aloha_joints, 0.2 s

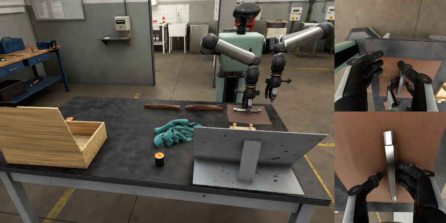R joints 108 9 -114 105 -65 8 12, 472 -2 22, 7 0 -100, -99 12 -7, 35, tips 0 -27 145, 23 26 146, 0 26 146, -23 26 147. L joints 120 34 -116 124 -70 16 -10, 433 149 87, -1 0 -100, 99 -13 -1, 32, tips 0 26 145, 23 -24 146, 0 -24 147, -23 -24 146. Torso joints 690. Base. Camera 1741 -428 666, -88 -7 -46, -6 100 -3
[2.088, 0.591, -2.021, 2.164, -1.219, 0.275, -0.177, 0.25, 0.000, 0.026, 0.145, 0.023, -0.024, 0.146, 0.000, -0.024, 0.147, -0.023, -0.024, 0.146, 1.887, 0.160, -1.988, 1.838, -1.143, 0.138, 0.210, 0.28, 0.000, -0.027, 0.145, 0.023, 0.026, 0.146, 0.000, 0.026, 0.146, -0.023, 0.026, 0.147, 0.690, 0.000, 0.000, 0.000]

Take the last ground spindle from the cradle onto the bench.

[2.088, 0.591, -2.021, 2.165, -1.219, 0.276, -0.177, 0.25, 0.000, 0.026, 0.145, 0.023, -0.025, 0.147, 0.000, -0.023, 0.146, -0.023, -0.024, 0.146, 1.902, 0.165, -1.976, 1.843, -1.154, 0.154, 0.211, 0.27, 0.000, -0.026, 0.145, 0.023, 0.025, 0.146, 0.000, 0.026, 0.146, -0.023, 0.025, 0.147, 0.690, 0.000, 0.000, 0.000]
